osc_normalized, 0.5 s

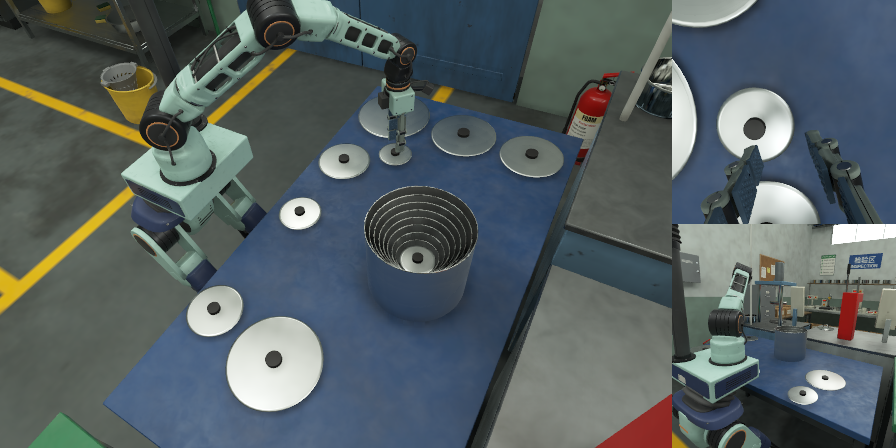R 421 430 97, -1 -1 -100, 74 -68 0, 47. Base. Camera 866 -506 971, -39 51 -77, 85 51 -9

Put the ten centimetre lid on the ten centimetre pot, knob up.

[-0.119, 0.184, -0.130, 0.021, -0.002, 0.095, 0.32, 0.000, 0.000, 0.000]
